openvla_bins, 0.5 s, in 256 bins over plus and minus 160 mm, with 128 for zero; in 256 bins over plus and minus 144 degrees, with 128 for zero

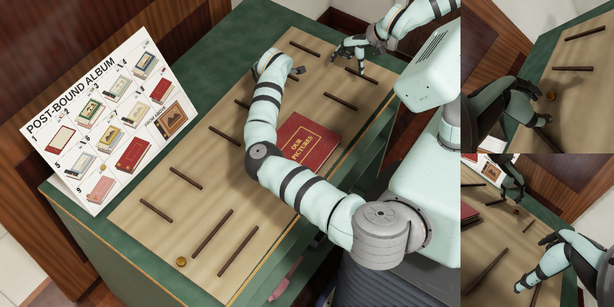R 331 -249 1525, -8 72 69, -79 -47 39, 57, tips 13 -8 104, 13 86 105, 6 36 62. L 94 -195 1537, 6 56 82, 41 74 -53, 38, tips 13 -14 104, 20 -65 106, 5 -65 105. Base. Camera 1226, -6 -56 -82

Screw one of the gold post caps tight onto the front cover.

129 127 129 128 128 128 178 128 128 128 128 128 128 128 128 128 129 113 153 128 129 129 122 128 128 128 128 128 128 128 128 128 128 128 128
